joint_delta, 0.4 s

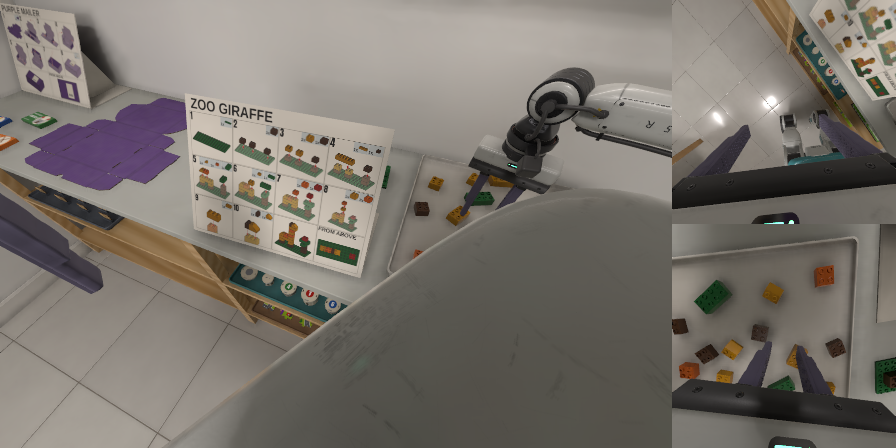R joints 89 116 -96 122 -93 84 -100, 230 -517 72, 1 0 -100, 96 29 0, 45. L joints 120 39 -87 113 121 -100 78, 346 138 294, 0 0 -100, 0 -100 0, 128. Torso joints 336. Base. Head -37 52. Camera 130 -46 499, 49 -37 -78, -60 -80 0

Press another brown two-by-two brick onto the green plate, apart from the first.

R501598466540478483483500 L500500500500499500500500 E500500
